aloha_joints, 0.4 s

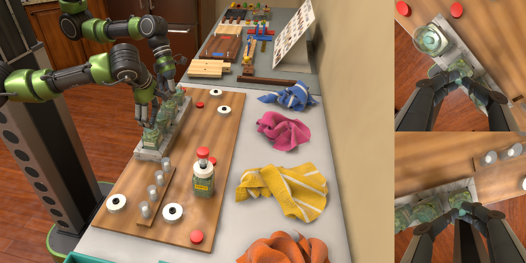R joints -20 -7 108 32 -82 121, 405 -48 134, -1 -5 -100, -17 -98 5, 3, tips 0 -10 145, 12 10 146, -12 10 146. L joints -11 -14 115 21 -70 144, 405 125 135, -3 4 -100, 70 -71 -5, 3, tips 0 11 145, 12 -9 146, -12 -10 146. Torso joints 825. Base. Camera 740 -679 650, -21 75 -63, 97 25 -3
[-0.191, -0.250, 2.010, 0.368, -1.224, 2.508, 0.02, 0.000, 0.011, 0.145, 0.012, -0.009, 0.146, -0.012, -0.010, 0.146, -0.348, -0.122, 1.892, 0.556, -1.436, 2.113, 0.03, 0.000, -0.010, 0.145, 0.012, 0.010, 0.146, -0.012, 0.010, 0.146, 0.825, 0.000, 0.000, 0.000]

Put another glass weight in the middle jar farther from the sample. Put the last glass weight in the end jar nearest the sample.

[-0.171, -0.222, 2.045, 0.363, -1.283, 2.534, 0.18, 0.000, 0.023, 0.145, 0.012, -0.022, 0.147, -0.012, -0.021, 0.147, -0.315, -0.130, 1.961, 0.561, -1.501, 2.120, 0.18, 0.000, -0.023, 0.145, 0.012, 0.021, 0.146, -0.012, 0.021, 0.146, 0.825, 0.000, 0.000, 0.000]
